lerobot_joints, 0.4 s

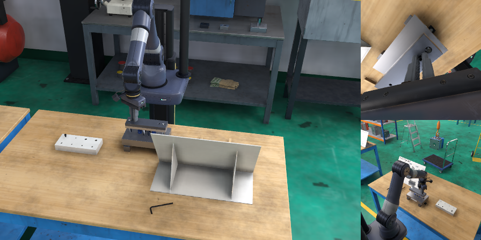R joints -3 36 85 0 58 32, 522 26 964, 0 0 -100, -47 -88 0, 8. Torso joints 523. Base. Camera 1956 489 1969, -82 -14 -56, -18 98 2
{"j1.pos": -3.2, "j2.pos": 36.3, "j3.pos": 85.3, "j4.pos": -0.1, "j5.pos": 58.4, "j6.pos": 31.5, "grip.pos": 8, "t1.pos": 523.0, "forward.pos": 0.0, "left.pos": 0.0, "turn_left.pos": 0.0}

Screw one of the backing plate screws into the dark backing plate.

{"j1.pos": -3.2, "j2.pos": 36.2, "j3.pos": 85.4, "j4.pos": 0.0, "j5.pos": 58.6, "j6.pos": 85.3, "grip.pos": 0, "t1.pos": 523.0, "forward.pos": 0.0, "left.pos": 0.0, "turn_left.pos": 0.0}
